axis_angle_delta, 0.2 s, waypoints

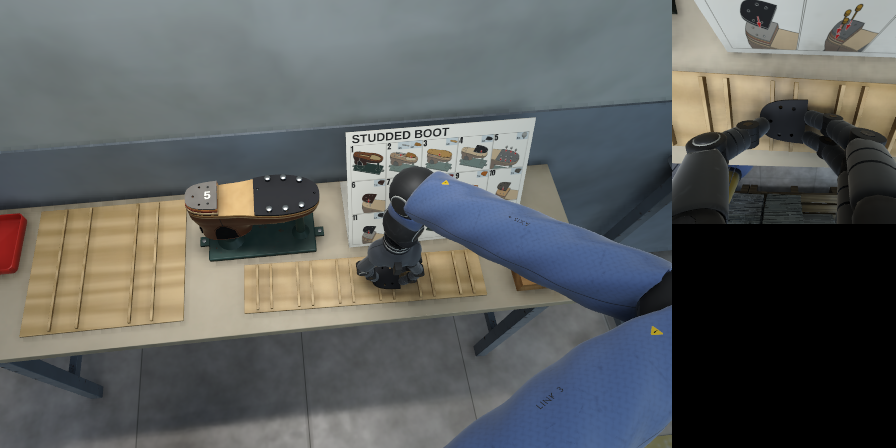R 603 -509 820, 0 0 -100, -3 -100 0, 44, tips 0 -31 177, 15 36 178, -15 36 178. Base. Camera 197 -320 1898, 45 -7 -89, -12 -99 2

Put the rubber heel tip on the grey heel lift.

position: 0.0 -0.1 -0.1; rotation: -0.99 0.07 -0.15 0.2; gripper: 2.7; thumb: 0.0 0.6 -0.2; index: 0.0 -0.5 -0.1; middle: 0.0 -0.5 -0.1
base: 0.0 0.0 0.0
